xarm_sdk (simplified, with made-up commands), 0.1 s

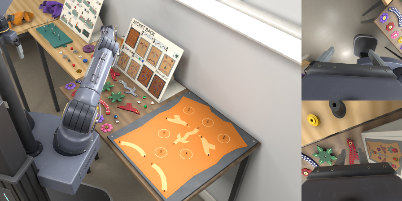R 658 -63 37, -1 0 -100, 65 -76 0, 38. L 341 301 258, 0 0 -100, 0 -100 0, 110. Base. Camera -644 -695 1086, 71 21 -68, 29 -96 0
right.set_servo_cartesian([658.0, -63.3, 37.3, -179.8, 0.4, 40.8])
right.set_gripper_position(291)
left.set_servo_cartesian([340.9, 301.4, 257.7, -180.0, 0.1, 0.0])
left.set_gripper_position(850)
base.move(0.0, 0.0, 0.0)

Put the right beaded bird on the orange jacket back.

right.set_servo_cartesian([659.9, -62.5, 36.7, -180.1, -0.1, 41.1])
left.set_servo_cartesian([340.8, 301.7, 258.1, -179.9, 0.1, 0.0])
base.move(0.1, -0.2, 0.0)
